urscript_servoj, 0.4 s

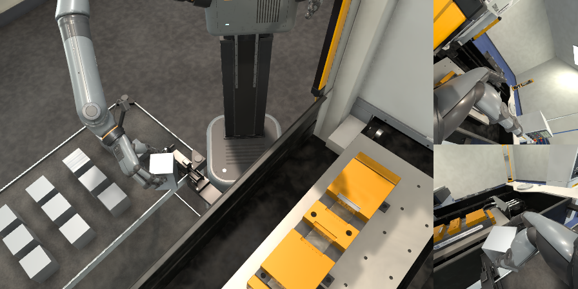R joints 118 83 -144 95 -160 -30 -38, 579 -279 1104, -3 74 -67, 100 2 -2, 57, tips 15 11 124, 27 85 124, 6 86 124, -13 42 57. L joints 11 136 70 143 -90 83 19, 335 65 1457, 85 -53 6, -52 -82 21, 96, tips 17 13 122, 29 -106 124, 6 -107 125, -18 -107 121. Torso joints 761. Camera 1064 -92 1987, -53 -3 -85, 2 100 -5
servoj([2.0655, 1.4513, -2.5207, 1.6497, -2.7991, -0.5196, -0.6549]) # right
rq_move(102) # right
set_thumb([0.015, 0.011, 0.124]) # right
set_index([0.027, 0.085, 0.124]) # right
set_middle([0.006, 0.086, 0.124]) # right
set_ring([-0.013, 0.042, 0.057]) # right
servoj([0.1867, 2.3692, 1.2132, 2.4874, -1.5769, 1.4482, 0.3326]) # left
rq_move(0) # left
set_thumb([0.017, 0.013, 0.122]) # left
set_index([0.029, -0.106, 0.124]) # left
set_middle([0.006, -0.107, 0.125]) # left
set_ring([-0.018, -0.107, 0.121]) # left
set_torso([0.761])

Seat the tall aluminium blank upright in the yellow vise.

servoj([2.0861, 1.2489, -2.4346, 1.6632, -2.6281, -0.1653, -0.5269]) # right
rq_move(142) # right
set_thumb([0.022, 0.043, 0.117]) # right
set_index([0.026, 0.069, 0.123]) # right
set_middle([0.006, 0.070, 0.121]) # right
set_ring([-0.013, 0.043, 0.057]) # right
servoj([0.1904, 2.3613, 1.2154, 2.4922, -1.5740, 1.4514, 0.3305]) # left
